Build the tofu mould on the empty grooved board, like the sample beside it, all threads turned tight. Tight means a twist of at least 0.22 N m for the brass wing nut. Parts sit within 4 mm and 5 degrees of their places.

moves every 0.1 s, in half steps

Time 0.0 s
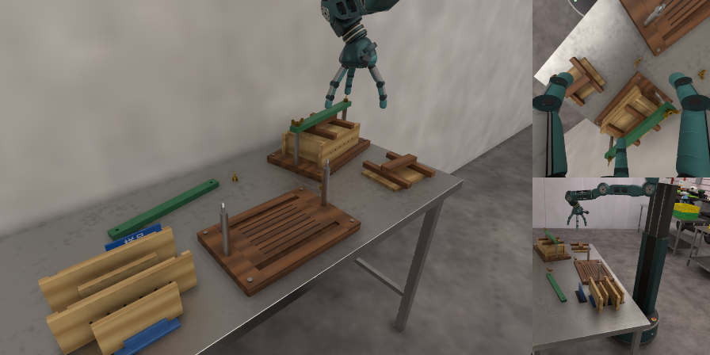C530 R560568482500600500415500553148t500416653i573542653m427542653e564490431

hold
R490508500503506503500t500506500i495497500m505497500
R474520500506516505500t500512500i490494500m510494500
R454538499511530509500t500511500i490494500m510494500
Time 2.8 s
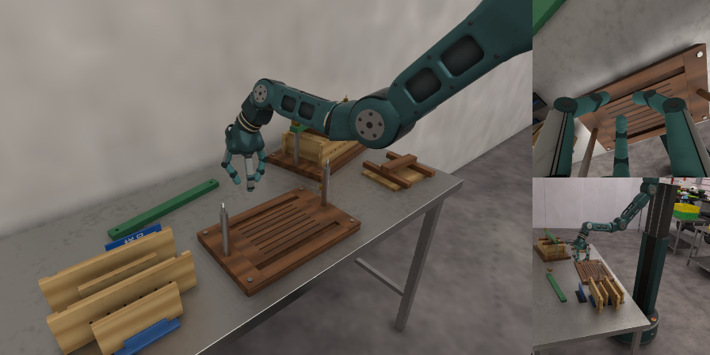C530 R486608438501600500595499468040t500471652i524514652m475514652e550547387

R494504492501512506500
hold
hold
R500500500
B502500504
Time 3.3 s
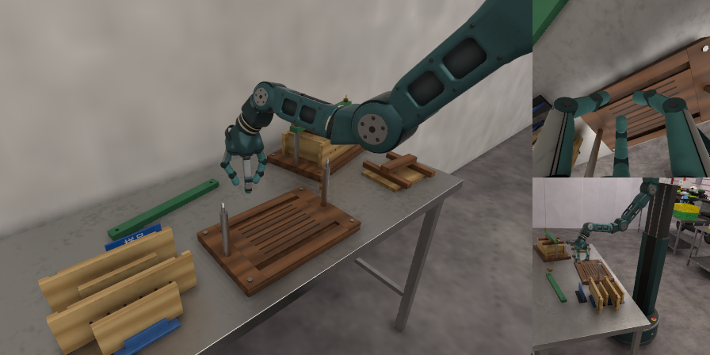C530 R486609437500600500594500465040t500471653i524514652m475514652e550548386

B508500515
B517500532
R494502500 B526501548
R492506501 B533502560
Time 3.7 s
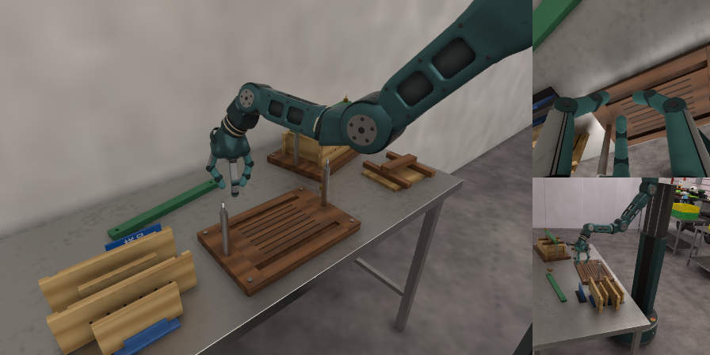C530 R474608430499600500596501472040t500471653i524514652m475514652e542548384

B537502569
R494502497 B540503573
B541503576
R502498496 B541503574
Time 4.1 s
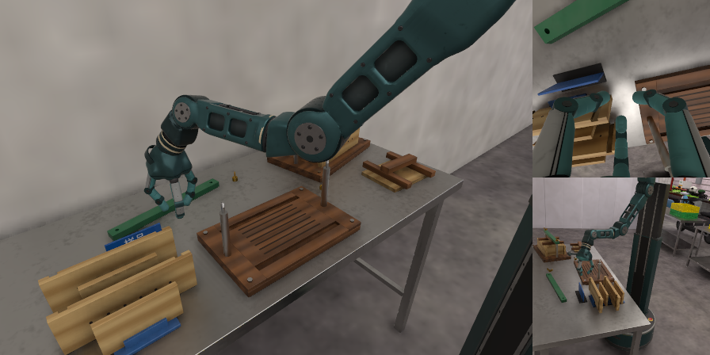C530 R442609408500600500600500493040t500471653i524514652m475514652e519548377

B537502567
B532502558
B525501547
B518501532
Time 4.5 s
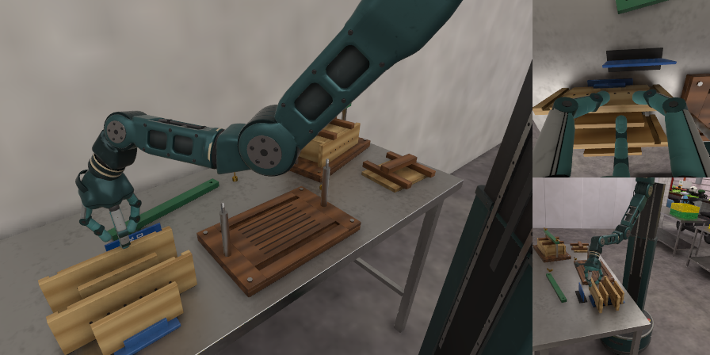C530 R420609385500600500599500510040t500471653i524514652m475514652e502548368

R505496502 B509501516
R507496506
hold
hold
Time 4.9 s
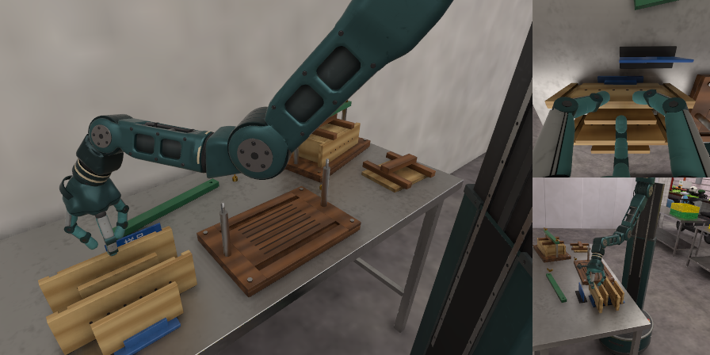C530 R418609381500600500599500513040t500471653i524514652m475514652e499548366

hold
hold
R497512497
R498524494
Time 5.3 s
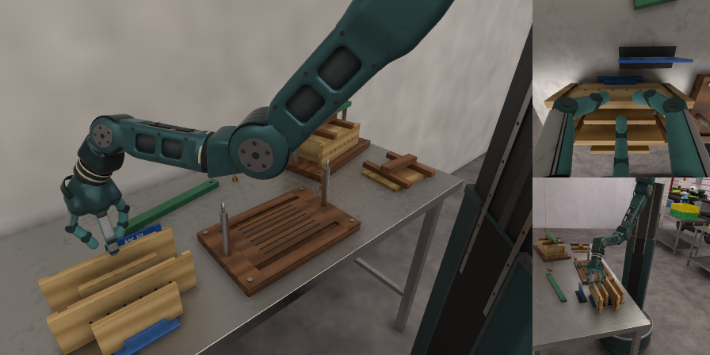C530 R418610381500600500599500513040t500471653i524514652m475514652e499548366

R498532496
R499534498
R499532498
R499526498
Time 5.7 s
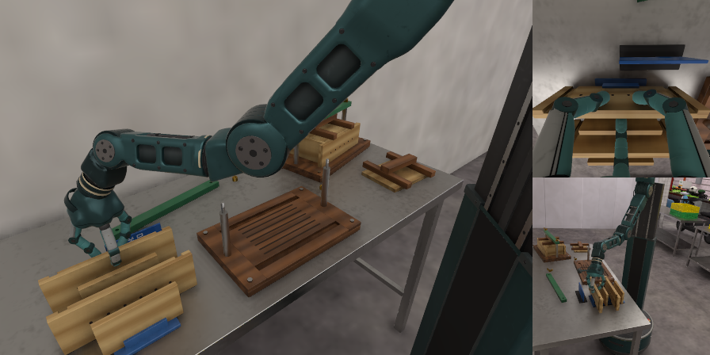C530 R418616381500600500599500513040t500471653i524514652m475514652e498547366

R500514500
hold
hold
hold
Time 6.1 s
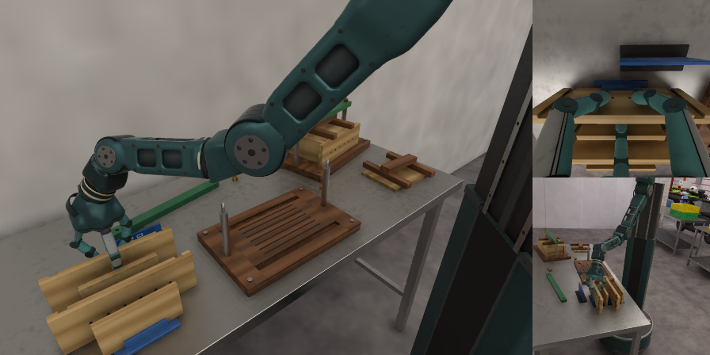C530 R418618381500600500599500513040t500471653i524514652m475514652e498547366

Rt500503500i498499500m502499500
Rt500505500i496498500m503498500
Rt500505500
Rt500505500i496498500m503498500
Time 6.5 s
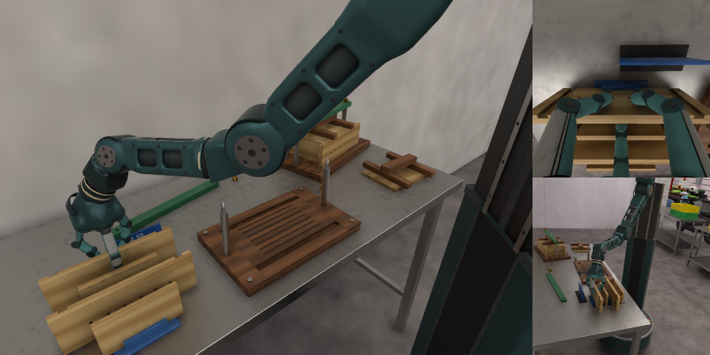C530 R418618381500600500599500513034t500476653i522513652m477513652e498547366

Rt500505500i496498500m503498500
Rt500505500i496498500m503498500
Rt500505500i496498500m504498500
Rt500505500i496498500m504498500
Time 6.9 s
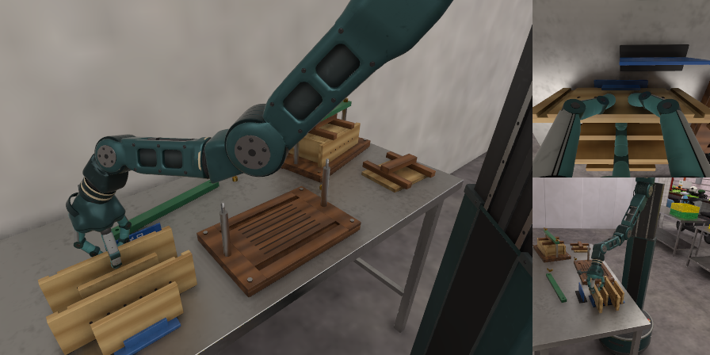C530 R418618381500600500599500513024t500482653i518510652m481511652e498547366

Rt500505500i496498500m501499500
Rt500506500i496498500m499500500
Rt500506499i496498500
Rt500506499i496498500
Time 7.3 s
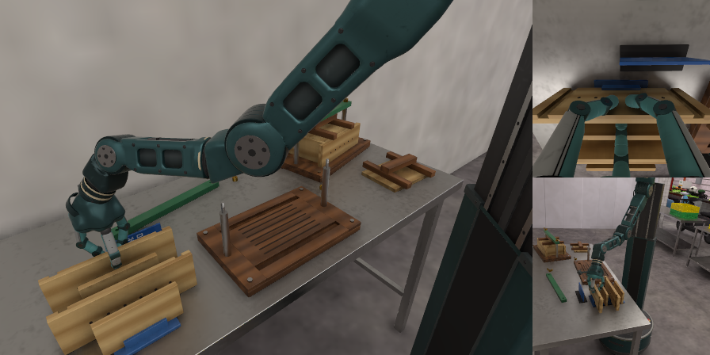C530 R418618381500600500599500513019t500487653i513508652m479512653e498547366

Rt500506499i496498500
Rt500501500i496498500
Ri496498500
Ri495497500
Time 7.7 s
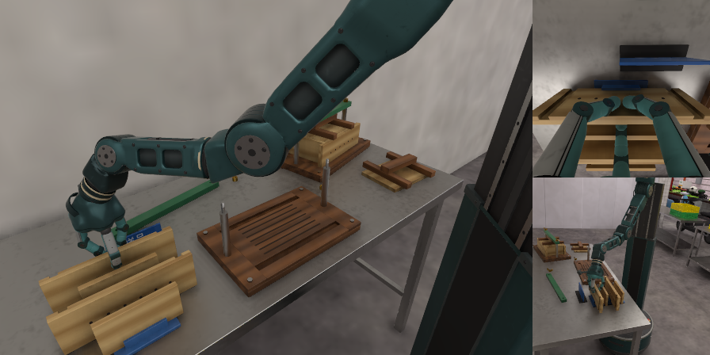C530 R418618381500600500599500513015t500489653i510506653m479512653e498547366

Ri495497500
Ri495497499
Rt500512494i486492490m516491493
Rt500523486i474485477m529483482
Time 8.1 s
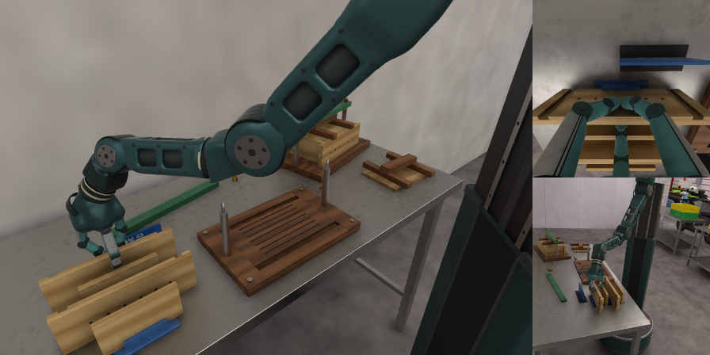C530 R418618381500600500599500513011t500491652i507504653m479512653e498547366

Rt500529479i466481466m538478471
R498494501t500526481i468481468
R498484501
R498466501m537479473
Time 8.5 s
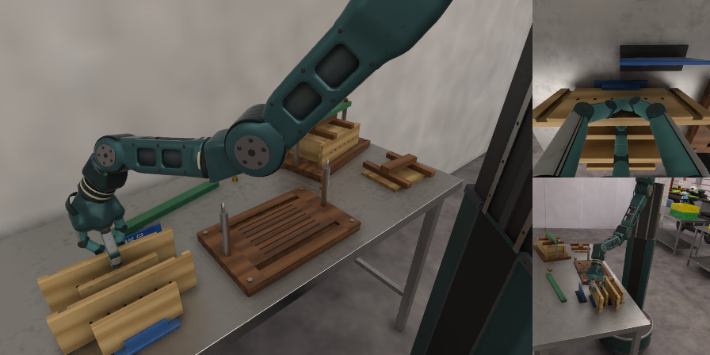C530 R418617381500600500599500513007t500494650i505503651m480512652e498547366

R504452500
R518430506497500499500
R537416515
R561406526497498499500
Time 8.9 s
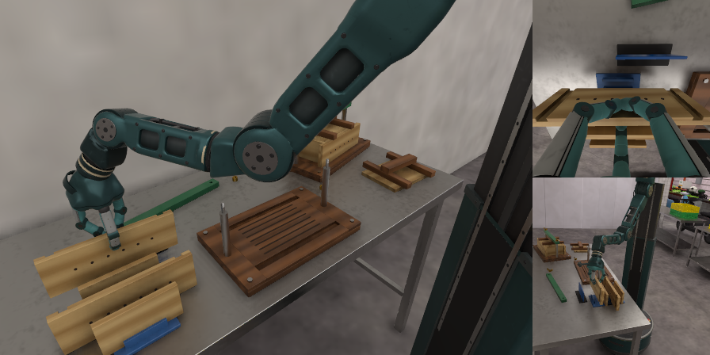C530 R421604382500600499599500513007t500494650i505503651m480512652e502550366

R584404534499494498500
R596402533502488499500
R601406529503484501500
R606410525505482502500
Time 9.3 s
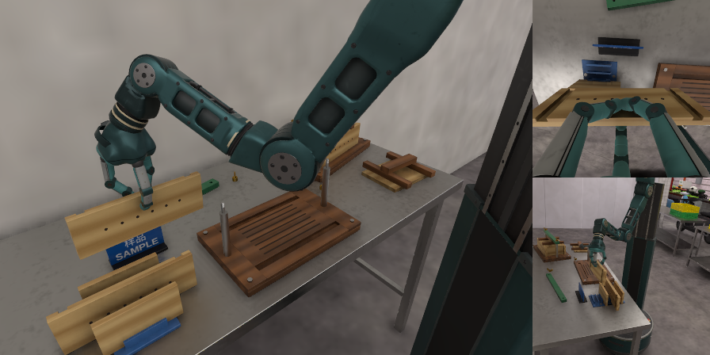C530 R439584388499600500598501520007t500494650i505503651m480512652e512556368

R611418521509484505500
R618428517505492507500
R626444516499502507500
R634470515492516506500
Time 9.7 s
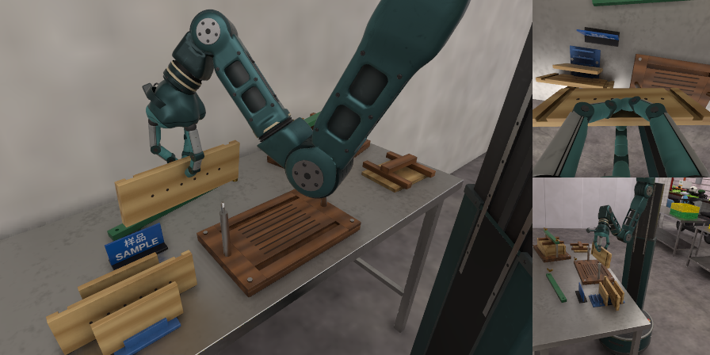C530 R462570392493600503596506526007t500494650i505503651m480512652e523560370

R638500513486526504500
R632532514487524499500
R623558518491516493500
R609578526495506489500
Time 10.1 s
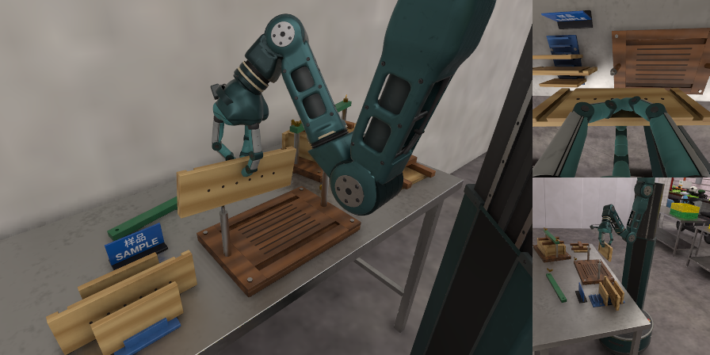C530 R486573395491600497599509512007t500494650i505503651m480512652e541565363

R598590532499498487500
R592598537502494488500
R587600537503494492500
R577596533505498496500
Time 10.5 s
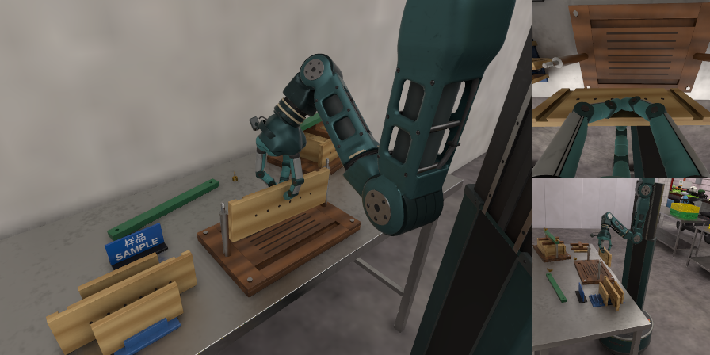C530 R509594402499600497599502513007t500494650i505503651m480512652e550567352

R563586526507500497500
R539568516
R517552508
R503528503
